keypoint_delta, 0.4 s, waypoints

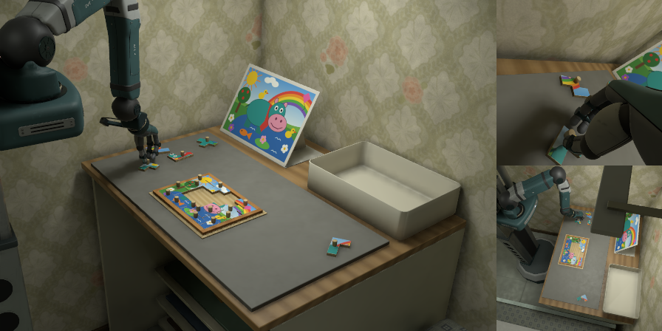R -297 806 1628, -1 100 1, 41 0 91, 15, tips 15 32 124, 21 62 125, 4 61 125. Camera 850, 1 45 89, 100 -2 0

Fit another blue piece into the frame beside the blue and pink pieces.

R500507500506500513495500489t500507500i500492500m500492500
